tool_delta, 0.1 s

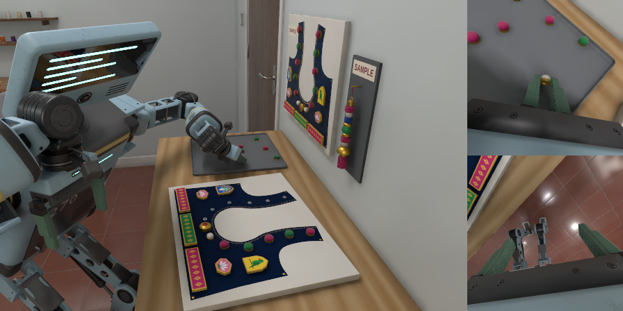R -294 372 501, 0 100 0, -36 0 -93, 110. L 21 566 1149, 51 65 56, 73 1 -68, 17. Base. Camera 590, -1 43 90, 100 1 0

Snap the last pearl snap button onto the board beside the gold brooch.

R500500500 L497500503500501500496 B500500500
